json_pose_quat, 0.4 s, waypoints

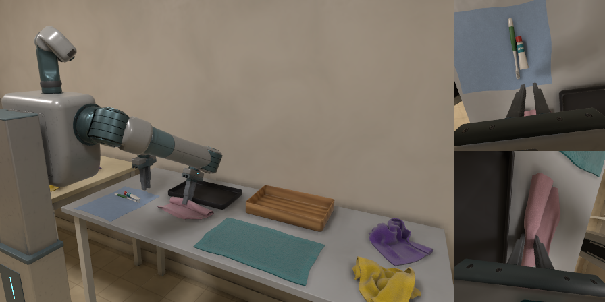R 577 -166 825, -44 0 -90, -90 3 44, 23. L 535 58 879, 0 1 -100, 100 -1 0, 20. Base. Camera -642 -1046 1532, 85 45 -28, 47 -88 1
{"right": {"position": [0.577, -0.166, 0.825], "rotation": [0.164, 0.678, -0.699, -0.159], "gripper": 0.023}, "left": {"position": [0.535, 0.058, 0.879], "rotation": [0.002, -0.711, -0.703, -0.002], "gripper": 0.020}, "base": [0.000, 0.000, 0.000]}

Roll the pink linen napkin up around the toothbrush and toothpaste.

{"right": {"position": [0.578, -0.165, 0.827], "rotation": [0.197, 0.669, -0.691, -0.190], "gripper": 0.020}, "left": {"position": [0.536, 0.058, 0.879], "rotation": [-0.001, -0.711, -0.703, -0.003]}, "base": [0.000, -0.001, 0.000]}
